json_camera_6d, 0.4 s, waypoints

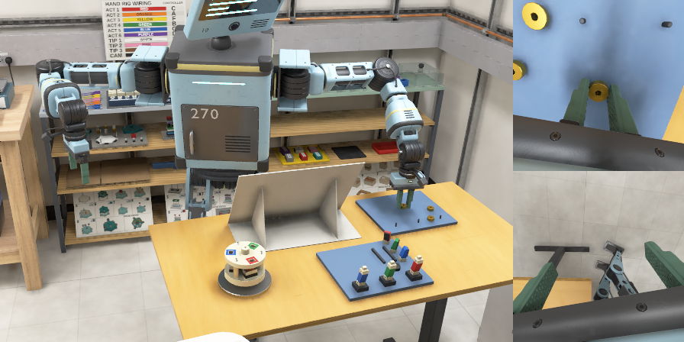R -567 5 1851, -4 89 45, -55 -39 74, 110. L 526 120 2067, -1 89 45, -99 5 -13, 24. Base. Camera 1074, 2 -89 -45
{"right": {"position": [-0.567, 0.005, 1.851], "rotation": [-0.836, 0.220, -0.503, -0.548, -0.394, 0.738], "gripper": 0.110}, "left": {"position": [0.526, 0.120, 2.067], "rotation": [0.134, 0.449, -0.883, -0.991, 0.049, -0.125], "gripper": 0.024}, "base": [0.000, 0.000, 0.000]}

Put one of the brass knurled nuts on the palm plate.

{"right": {"position": [-0.567, 0.005, 1.851], "rotation": [-0.836, 0.220, -0.503, -0.548, -0.394, 0.738], "gripper": 0.110}, "left": {"position": [0.521, 0.078, 1.969], "rotation": [0.187, 0.444, -0.876, -0.982, 0.075, -0.172], "gripper": 0.015}, "base": [0.000, 0.000, 0.000]}
